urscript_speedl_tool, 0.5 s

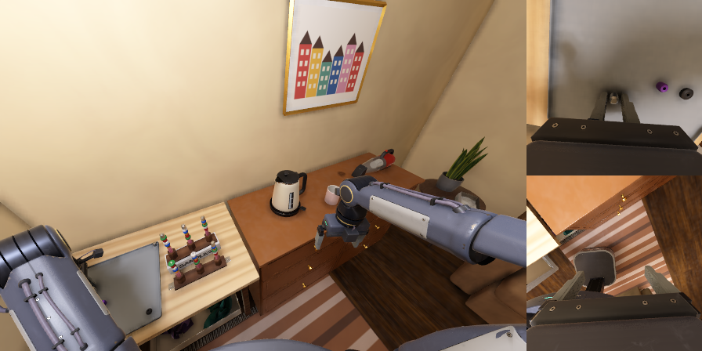R 233 504 318, 1 100 0, 100 -1 5, 110. L -654 745 281, 0 100 0, 63 0 -78, 25. Base. Camera 1567, 0 60 80, 100 0 0

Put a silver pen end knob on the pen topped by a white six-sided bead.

speedl(in_tool([0.000, 0.000, 0.000, 0.00, 0.00, 0.00]), a=5) # right
rq_move(0) # right
speedl(in_tool([0.002, 0.000, 0.003, 0.00, 0.00, 0.00]), a=5) # left
rq_move(255) # left
set_base([0.000, 0.000, 0.000])
